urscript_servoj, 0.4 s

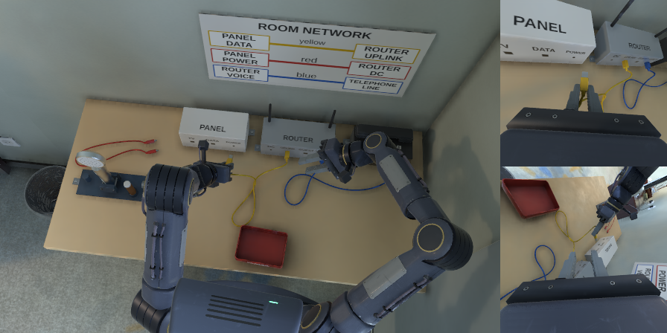R joints 30 39 34 88 11 61 13, 505 -116 241, -4 78 -63, 35 60 72, 29. L joints -26 46 -34 116 119 26 63, 531 123 104, 55 -34 -76, -17 -94 29, 14. Torso joints 550. Base. Camera -26 -39 1471, 38 6 -92, 13 -99 -1
servoj([0.5154, 0.6829, 0.5987, 1.5428, 0.1976, 1.0686, 0.2255]) # right
rq_move(188) # right
servoj([-0.4597, 0.8031, -0.6000, 2.0207, 2.0833, 0.4508, 1.1040]) # left
rq_move(223) # left
set_torso([0.550])
set_base([0.000, 0.000, 0.0000])

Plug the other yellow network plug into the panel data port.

servoj([0.5158, 0.6835, 0.5986, 1.5436, 0.1976, 1.0678, 0.2247]) # right
servoj([-0.6151, 1.0642, -0.8377, 1.9522, 2.5127, 0.4460, 0.9118]) # left
rq_move(255) # left
set_base([0.000, 0.000, 0.0001])
